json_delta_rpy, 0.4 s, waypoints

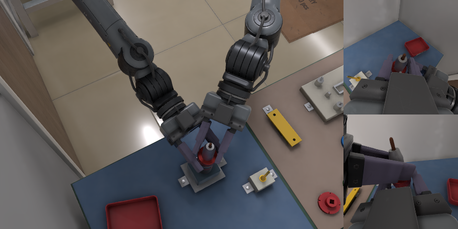R 524 -158 129, 97 16 -17, 16 -99 0, 53. L 520 -162 167, 50 -66 -56, -80 -60 0, 40. Camera 697 -345 914, -36 19 -91, 47 88 0

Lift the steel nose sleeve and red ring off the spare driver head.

{"right": {"position": {"x": 0.6, "y": 0.2, "z": 0.0}, "grip": 0.34}, "left": {"position": {"x": 0.1, "y": 0.0, "z": 0.2}, "grip": 0.00}}
